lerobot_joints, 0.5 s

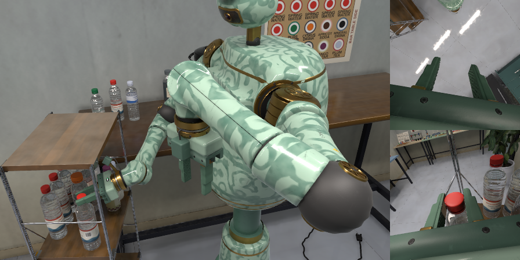R joints 36 24 -77 84 -24 -63 -65, 556 -103 1142, 97 8 -25, 8 -100 1, 29. L joints 103 74 -76 140 -115 132 -132, 253 289 1429, -1 1 -100, -47 88 1, 50. Torso joints 643. Base. Camera 379 815 1839, -21 -86 -47, -97 25 -3
{"right_j1.pos": 36.5, "right_j2.pos": 24.5, "right_j3.pos": -76.6, "right_j4.pos": 84.0, "right_j5.pos": -23.8, "right_j6.pos": -62.8, "right_j7.pos": -65.1, "right_grip.pos": 27, "left_j1.pos": 103.1, "left_j2.pos": 74.5, "left_j3.pos": -76.0, "left_j4.pos": 139.8, "left_j5.pos": -115.1, "left_j6.pos": 132.1, "left_j7.pos": -131.6, "left_grip.pos": 46, "t1.pos": 643.2, "forward.pos": 0.0, "left.pos": 0.0, "turn_left.pos": 0.0}

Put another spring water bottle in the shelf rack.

{"right_j1.pos": 39.2, "right_j2.pos": 23.8, "right_j3.pos": -76.7, "right_j4.pos": 79.3, "right_j5.pos": -23.8, "right_j6.pos": -58.4, "right_j7.pos": -64.9, "right_grip.pos": 19, "left_j1.pos": 103.1, "left_j2.pos": 74.6, "left_j3.pos": -76.0, "left_j4.pos": 139.8, "left_j5.pos": -115.1, "left_j6.pos": 132.0, "left_j7.pos": -131.6, "left_grip.pos": 46, "t1.pos": 643.3, "forward.pos": 0.0, "left.pos": 0.1, "turn_left.pos": 0.0}
